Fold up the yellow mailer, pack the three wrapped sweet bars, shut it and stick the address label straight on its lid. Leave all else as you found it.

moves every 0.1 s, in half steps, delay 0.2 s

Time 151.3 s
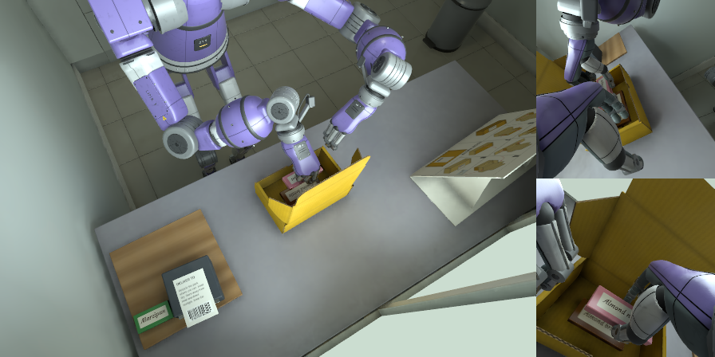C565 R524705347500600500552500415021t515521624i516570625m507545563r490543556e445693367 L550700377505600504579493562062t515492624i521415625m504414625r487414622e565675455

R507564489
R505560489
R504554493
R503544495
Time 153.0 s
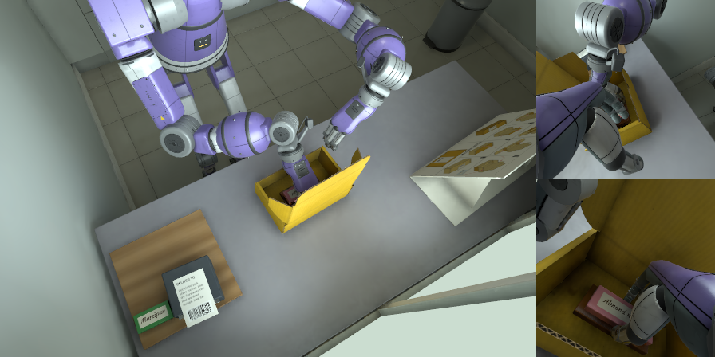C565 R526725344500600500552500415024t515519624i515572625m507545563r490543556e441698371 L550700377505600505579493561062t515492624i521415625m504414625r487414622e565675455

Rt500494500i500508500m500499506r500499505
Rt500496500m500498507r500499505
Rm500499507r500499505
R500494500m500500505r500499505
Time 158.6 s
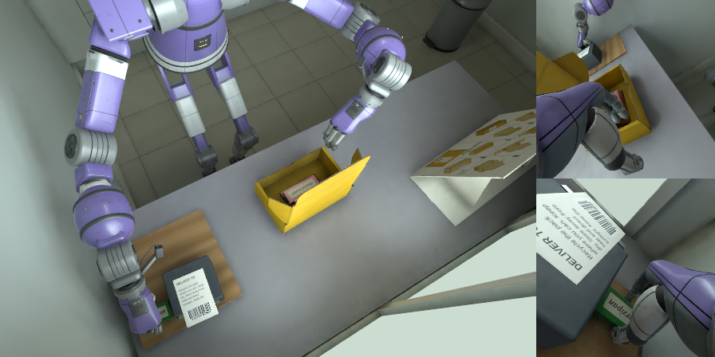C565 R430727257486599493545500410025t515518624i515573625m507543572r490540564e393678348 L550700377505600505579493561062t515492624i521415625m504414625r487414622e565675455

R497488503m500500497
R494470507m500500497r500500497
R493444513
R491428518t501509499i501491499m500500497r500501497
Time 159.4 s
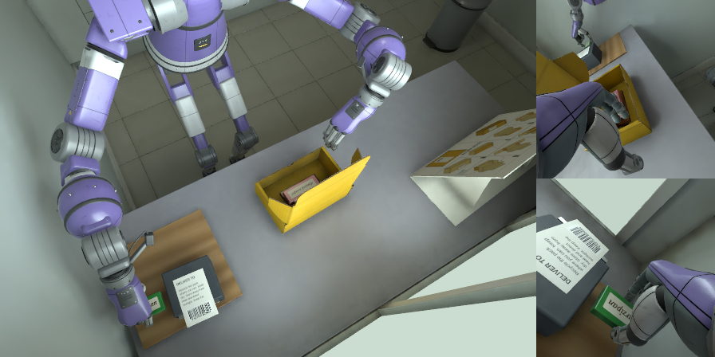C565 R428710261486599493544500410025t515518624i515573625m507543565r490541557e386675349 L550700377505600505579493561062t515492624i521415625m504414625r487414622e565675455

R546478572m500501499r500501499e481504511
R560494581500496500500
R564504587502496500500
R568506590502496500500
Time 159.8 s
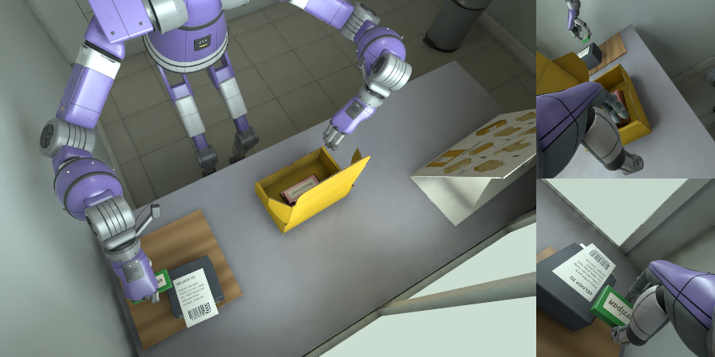C565 R434702274486599493545500411025t515518624i515573625m507545563r490543556e380674350 L550700377505600505579493561062t515492624i521415625m504414625r487414622e565675455

R568506588502496499500
R568506590500496498500
R566504587500496500500
R566506589502496500500
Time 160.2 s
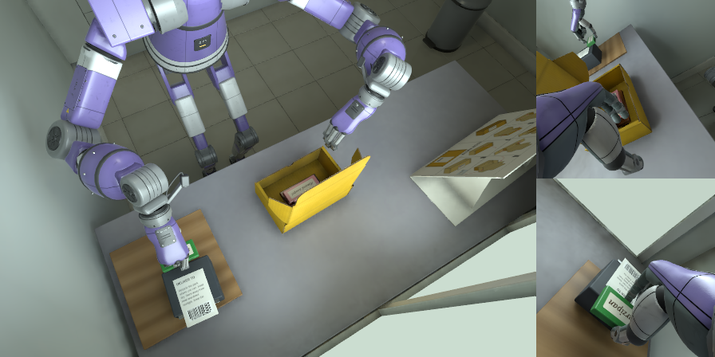C565 R448703292486599492548500412025t515518624i515573625m507545563r490543556e381679353 L550700377505600505579493561062t515492624i521415625m504414625r487414622e565675455

R566506587502496500500
R565506585502496500500
R569504584500496500500
R572504583500496500500
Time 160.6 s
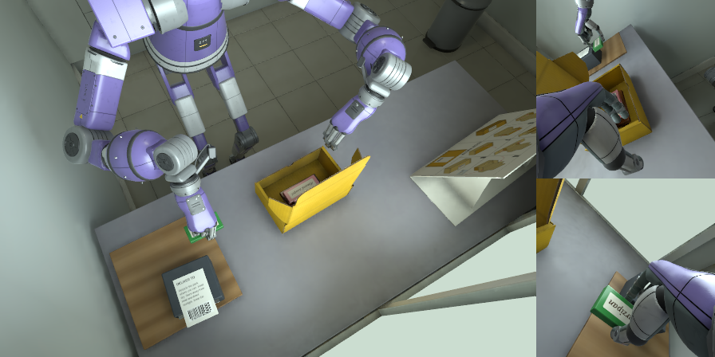C565 R462704310486599492550500414025t515518624i515573625m507545563r490543556e388684354 L550700377505600505579493561062t515492624i521415625m504414625r487414622e565675455

R576504575e572518500
R581504570
R589504564
R592506559502498500500
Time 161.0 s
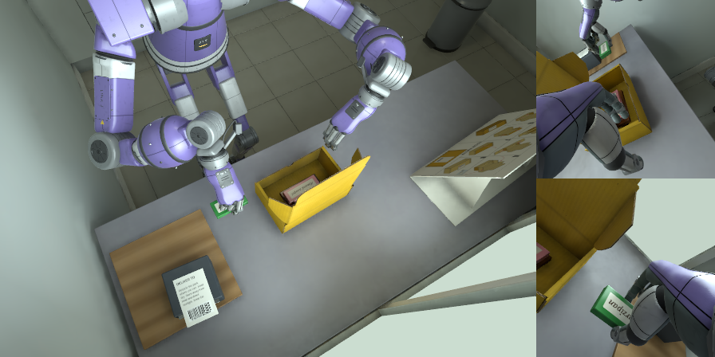C565 R477705327486599492552500414025t515518624i515573625m507545563r490543556e401690354 L550700377506600505579493561062t515492624i521415625m504414625r487414622e565675455

R595504557
R592504551
R596502543e589482506
R601502534e583456490
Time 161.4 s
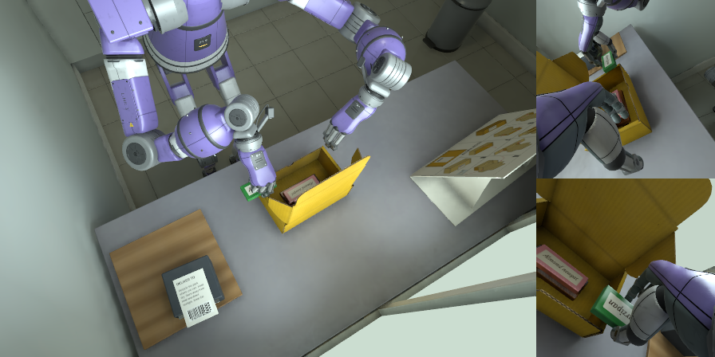C565 R497706339486599492552501415025t515518624i515573625m507545563r490543556e421692356 L550700377505600505579493561062t515492624i521415625m504414625r487414622e565675455

R604500523t500513497e583448490
R601500516e583458507
R566500509
hold
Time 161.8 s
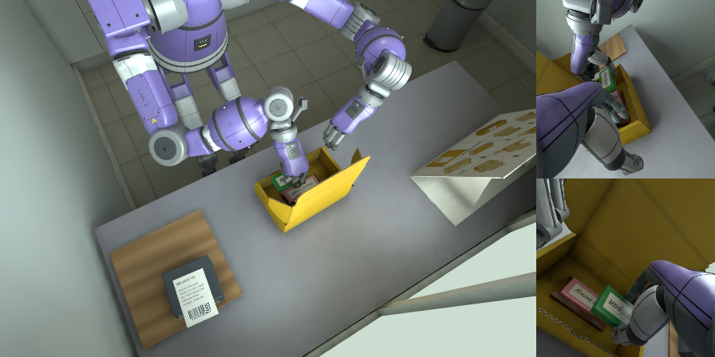C565 R517706345486599492552501415025t515518624i515573625m507545563r490543556e439685356 L550700377506600505579493561062t515492624i521415625m504414625r487414622e565675455

R500500498
Rt500509499i502490498
R500504498t500506500i501494499r500500501
R503520495m500500501r500500502
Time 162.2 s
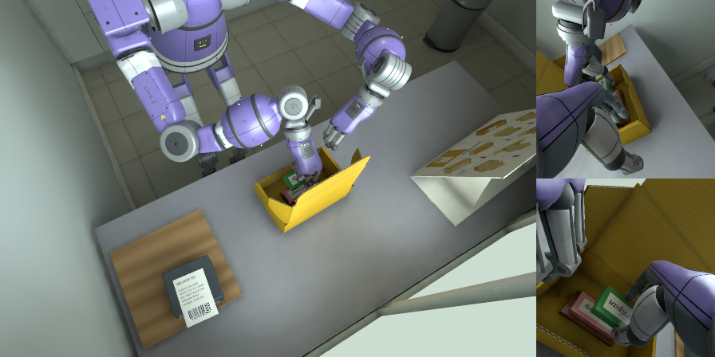C565 R523706346486599492552501415025t514518624i515573625m507545563r490543556e447682358 L550700377505600505579493561062t515492624i521415625m504414625r487414622e565675455

R504540491t500509499i500493499m500500502
R505550489t501510499i501491499m500500501
R505550489t501507499i501494499
R504542493m500500501
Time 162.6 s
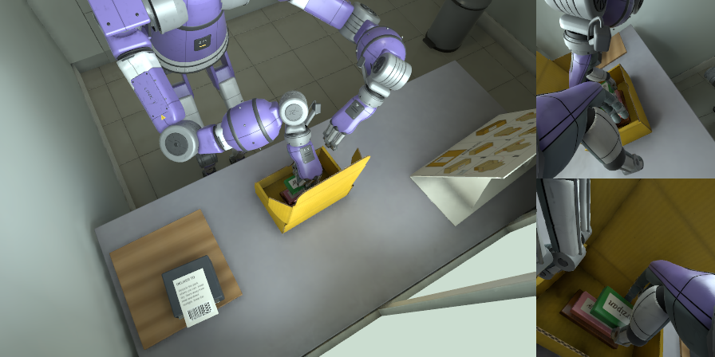C565 R524711344486599492552501415026t514517624i515573625m507545564r490543557e446684359 L550700377505600505579493561062t515492624i521415625m504414625r487414622e565675455

R501530496r500499501
R500522500t500507499
R500520500t500508499i500492499
R500512500t500509499i500491499m500500499r500500499
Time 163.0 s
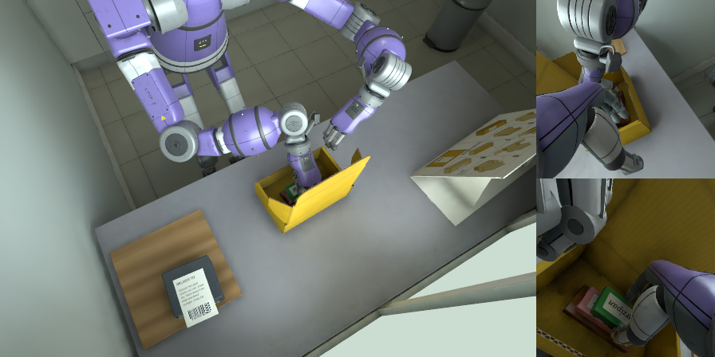C565 R525719343486599492553501415026t515518624i515573625m507545565r490543558e445687360 L550700377505600505579493561062t515492624i521415625m504414625r487414622e565675455

Rt501511498i501489498r500501498
Rt501512498i502488498m500500498
Rt501513498i502487498
R500502500t501508499i501492499
Rt500503500i500497500m500500501
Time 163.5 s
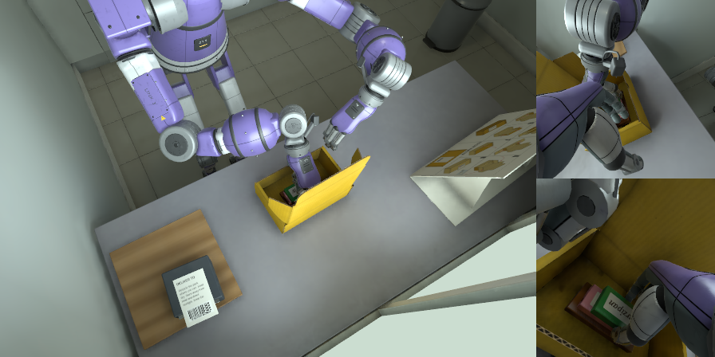C565 R525721343487599492553501415026t514518624i515573625m507545564r490543557e444688361 L550700377505600505579493562062t515492624i521415625m504414625r487414622e565675455

Rt500499500i500501500
Rt500499500i500501500
Rt500498500i500502500
Rt500498500i500502500
Rt500495500i500506500m500500502r500499502
Rt501494500i500508500m500499505r500499505
Rt501496500i500506500m500500506r500499505
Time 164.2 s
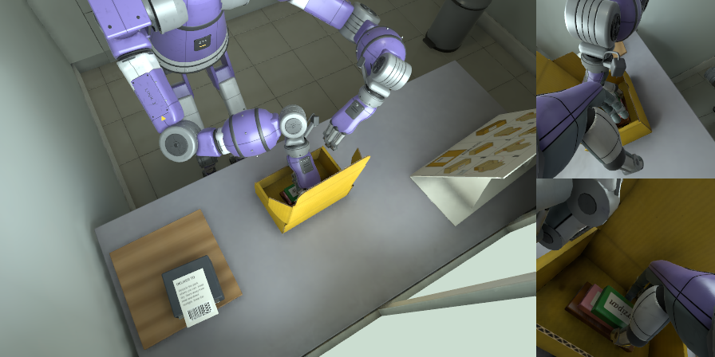C565 R525721343486599492553501415030t514515624i515576626m507545564r490543556e444688361 L550700377505600505579493561062t515492624i521415625m504414625r487414622e565675455

Rm500500506r500499505
R500494500m500500505r500499505
R500464502
R497432505498500500500t500497500i500503500e508474484
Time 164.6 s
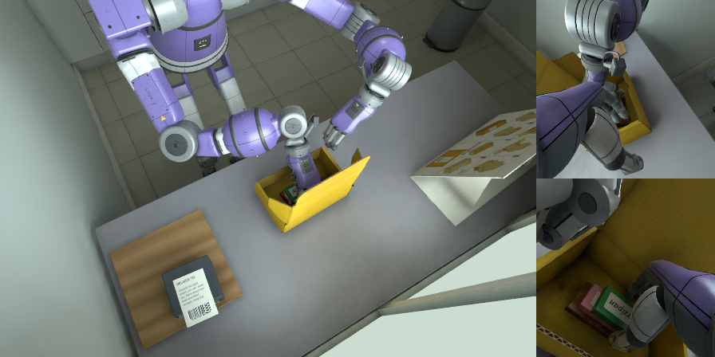C565 R525721343486599492553501415038t515510624i515583626m507544571r490541562e444688361 L550700377505600505579493561062t515492624i521415625m504414625r487414622e565675455

R494420507495498495500t500492500i500509500
R492430508492496490500t500486500i500513500
R489446510488494484500t500483500i500515499
R489458512485492480500t500485499i500513498
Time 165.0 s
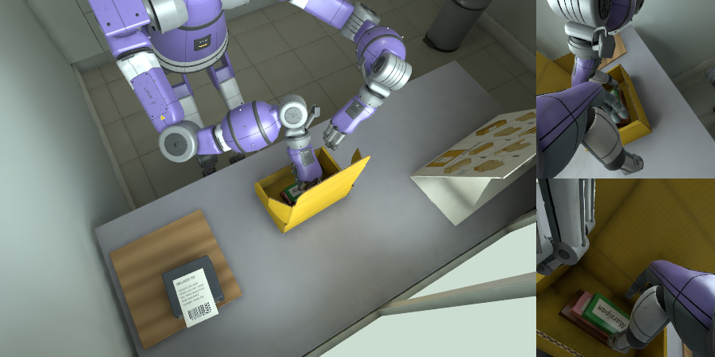C565 R524710344488599491553498415043t515507624i515587626m507544574r490541566e445684358 L550700377505600505579493562062t515492624i521415625m504414625r487414622e565675455

R487466511481490477500
R486468513480490474500
R484468512480490474500
R487468511480488474500e456506487 L500504500
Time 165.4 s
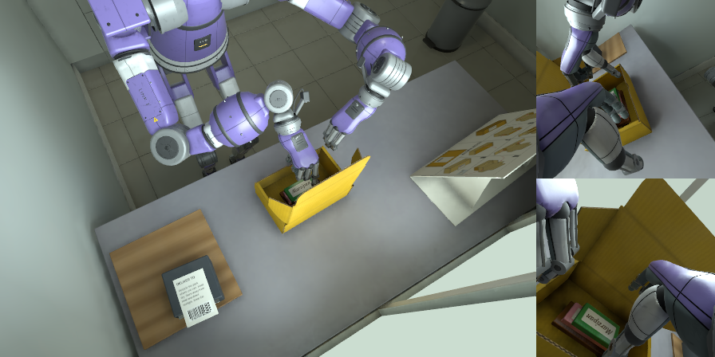C565 R522700346502598480556482419070t515489623i515604624m507544574r490541566e439685356 L550700377505600505579493561062t515492624i521415625m504414625r487414622e565675456

R489466510481488477500e460500486 L500522498
R491460504481490477500 L501542496500502500500
R500450494483492479500 L501546496
R506438483484494481500 L500540498
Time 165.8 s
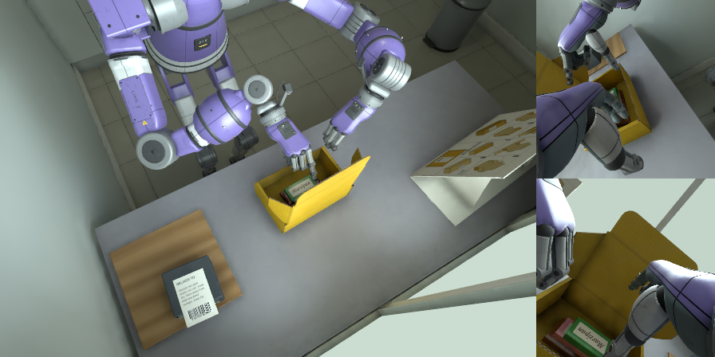C565 R520693348522592467557460428072t515488623i515605624m507544574r490541566e430686354 L550702377505600505579493562062t515492624i521415625m504414625r487414622e565675456

R515426473485496486500e504470478 L500528498
R521420466487496488500e510462476 L500524500
R525420461488496489500e514460477 L500520500i500499500
R528428456492496492500e515464481 L502526500m500500501
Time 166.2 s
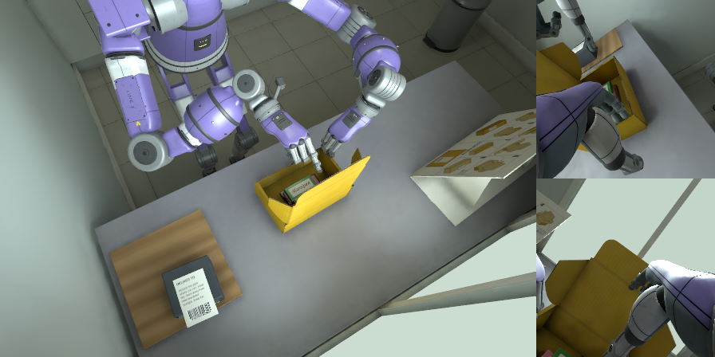C565 R522681345535583458554445436072t515488623i515605624m507544574r490541566e428683351 L550710376505600504579493561062t515492624i521415625m504414625r487414622e563678456

R535458443499498498500e516468486
R542484432505500503500e518470488 L503526503
R529502452507500506500 Li500497501
R513504481 Lm499498501
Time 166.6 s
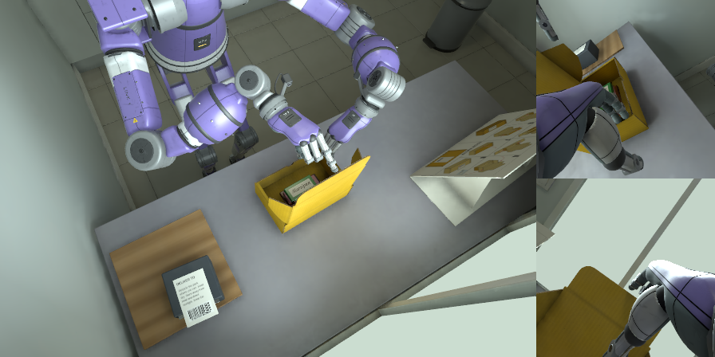C565 R528666335541579454552439441072t515488623i515605624m507544574r490541566e431676347 L550710376504600502579496561061t515492624i521416625m504416625r487414622e563679457

Li500496501
hold
Li500495502m499497502
hold
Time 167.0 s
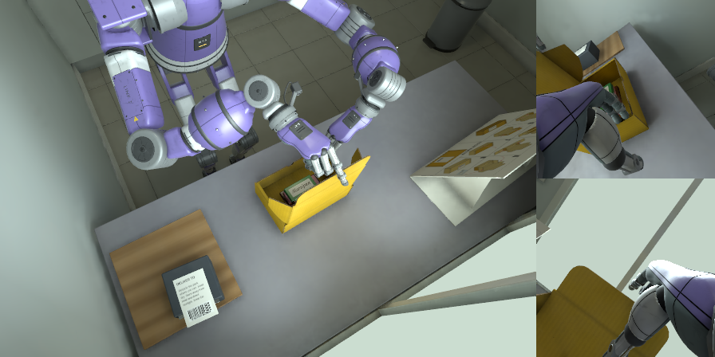C565 R531666329539581456554442439072t515488623i515605624m507544574r490541566e433673346 L550711376503600502579497561061t515492624i521416625m504416625r487414622e563679457

R503502497
R503502495 Li499494500m499497501
R503502495
Lm499496500
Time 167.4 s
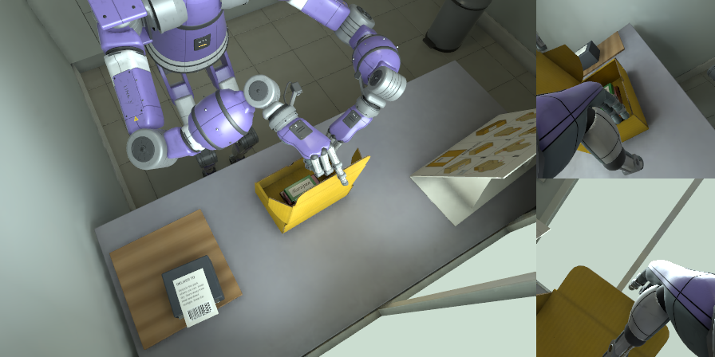C565 R531667329539581456554442439072t515488623i515605624m507544574r490541566e433673346 L550710376503600502579497561061t515492624i521416626m504415626r487414622e563679457

Li500493499
hold
R502510499
R502524499
R500532500501500502500 Li500493500
R497532505
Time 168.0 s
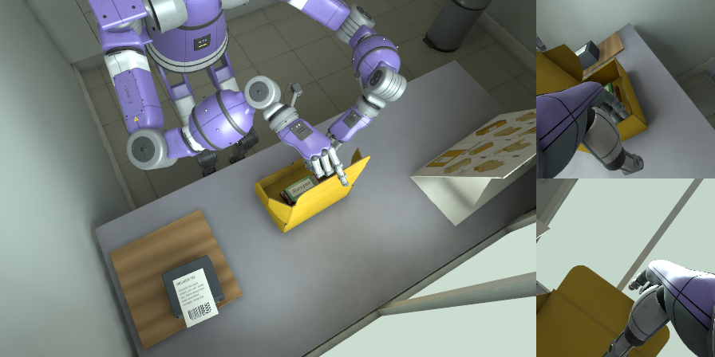C565 R531667329539581456554442439072t515488623i515605624m507544574r490541566e433673346 L550711376503600502579497561062t515492624i521415625m504415625r487414622e563679457

R492526516
R485520527
R479520532499500498500
R480522530497500497500i501497501m499499501 Lm500497502
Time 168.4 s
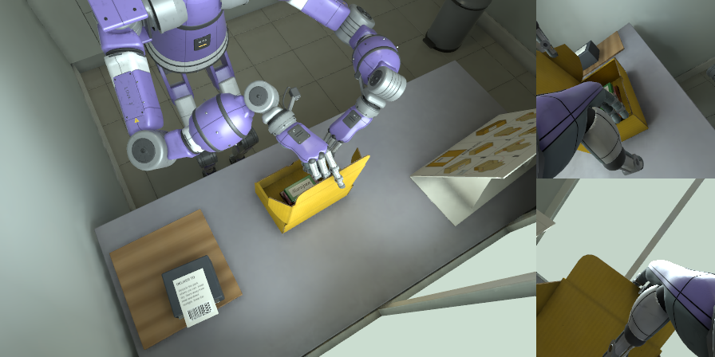C565 R530672331538581456554442439072t515488623i515607623m507544574r490541566e431677347 L550711376503600502579497561062t515492624i521415625m504414625r487414622e563679457

R482524528493500494500i501496502e480520507
R485528525490500491500i501494502 Li499493501
R489534520487500488500 Li499492501
R495542511482500483500i500493503 Lm499496502
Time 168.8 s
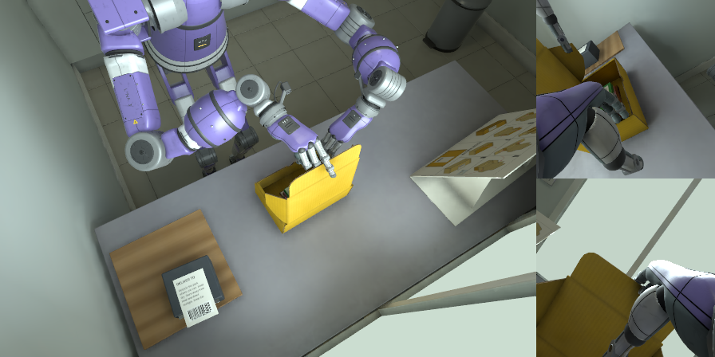C565 R526675338541578453552438441073t515488623i515609622m506543575r490541566e428681349 L550710376503600502579497561062t515492624i521415625m504414625r487414622e563679457

R499548504478500480500i500492503m500501500
R502556500476500481500
R506560493479500484500i501486505 Li500492499m500497501
R510562486483500485500i501485505e480524520
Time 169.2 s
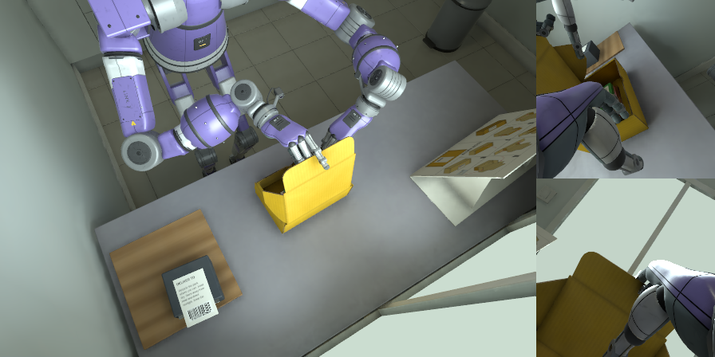C565 R524678341550567445544426450075t515488623i515612621m506543574r490541566e422688353 L550710376503600501579497561062t515492624i521415626m504414626r487414622e563679457

R507546487i501488504
R497528495503500505500i500490503m501501501 Li500491499
R490514498514500516500 L500526500
R488506497525500523500i500487503 Li500494499
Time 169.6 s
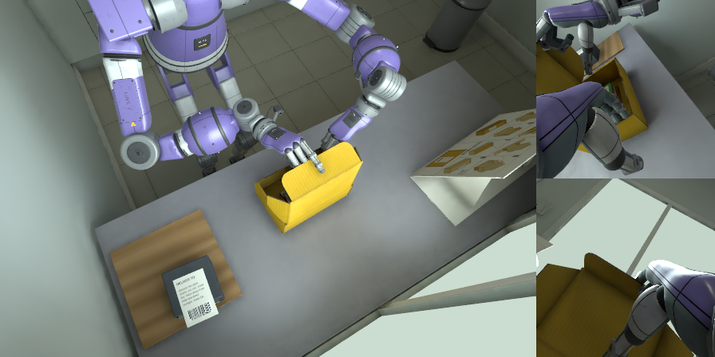C565 R525687341557550435533414462072t515488623i516606623m506543574r490541566e418693357 L550710376503600502579497561062t515492624i521415626m504414625r487414622e563679457

R490504498530500526500i499484504 Li500502500
R490504499532502529500i499481505e517476482 Li500506501m499493503
R494508499532502529500i498479506m500502501e523474481 Li500506501
R497512495534502529500 Li500506501m499492503
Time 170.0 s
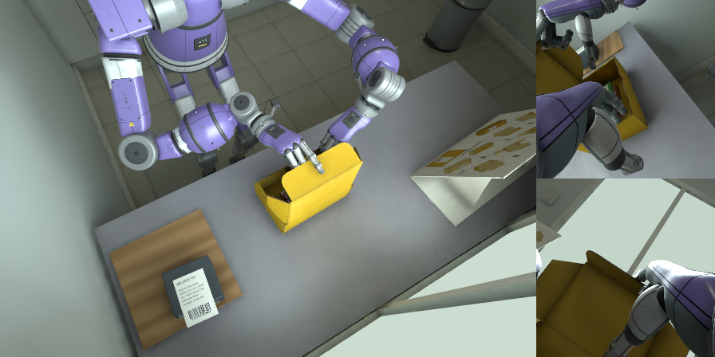C565 R523687342551564443543424452075t515488623i517612621m507543574r490541566e418692355 L550711376504600501579496561064t515492624i521408625m504417624r487414622e563679457

R498516493535502532500 Li500506500m499491503
R500518492535502534500m499501502 Li500507500m500490503
R497510495531500531500i497472509 Li500507500m500489503
R493494502525500523500 Li500507500
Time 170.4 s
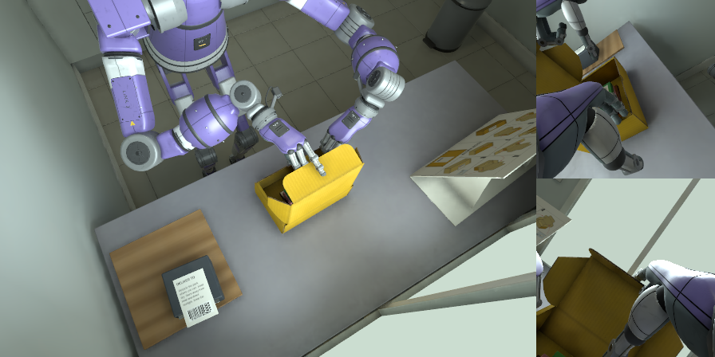C565 R522686343539582457554442439079t515488623i517620617m507544573r490541566e423687352 L550711376504600501579496561063t515492624i521410625m504418624r487414622e563679457

R488468499516496517500t500505501i498488504e517468482 Li500507500m499488503
R486452490512490511500t500511501i500501500m500499499e505460474 Li500507500
R483440477510484511500t500505501i500492501 Li500507500m499487503
R481434468508476508500t500506502i500484502m500499497r500500498 Li500508500m499486503
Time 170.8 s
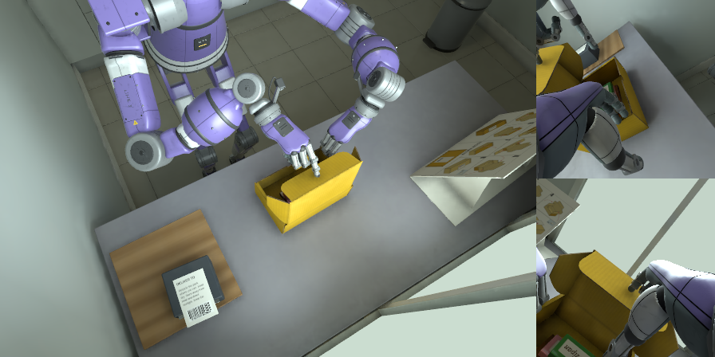C565 R520683344528591470562459433068t515489623i514600625m506545575r490541566e428682349 L550711376504600501579496561062t515492624i521413625m504417624r487414622e563679457

R483442471505478505500t500504502m500500497r500500497 Lm499485503
R492470483t501506502i501492501m500500497r500500497
Rt501506501i501496500m500500497r500500497 Lm499484503
Rt500497498i500508499m500500503r500500503 Li499508500
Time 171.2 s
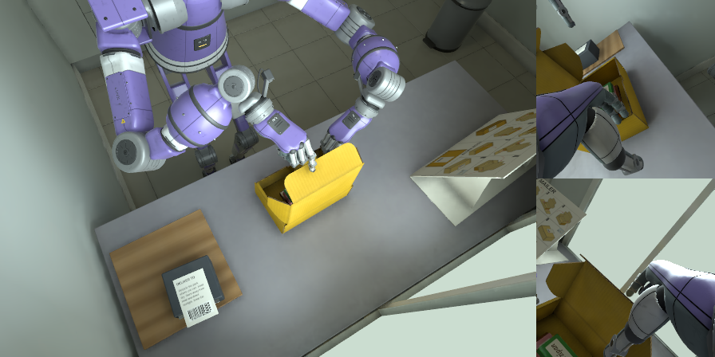C565 R516671340526594478573466441053t515497626i515588626m506544572r490541564e424673344 L550711376504600502579496561061t515492624i521413625m504417625r487414622e563679457

Lm498483502
Ri500508499m500500504 Li499509500
Rt500496499i502506500m500501510r500499505 Lm498482502
Rt500494500i504507500m499509532r499501526 Li500510500
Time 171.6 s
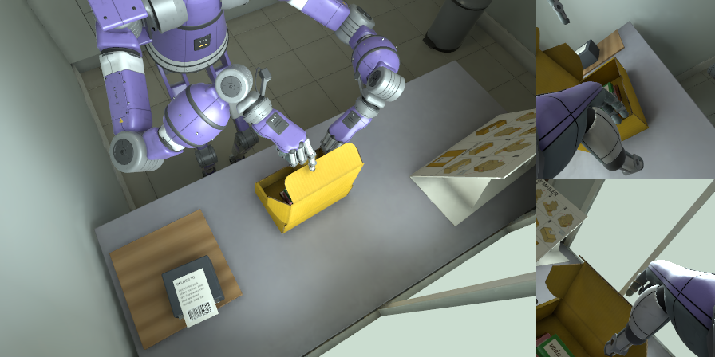C565 R516670339526594479574466441051t515500626i515590626m506543572r490540564e424673343 L550711376504600501579496561062t515492624i521413625m504417625r487414622e563679457

Rt500493499i505506500m498538547r498528551 Lm498481502
Rt500494499i504505500m498559538r498556549 Lm498480502
Ri502505499m499551517r499556527
Rm500530502r500535505 Li500511500m498479502
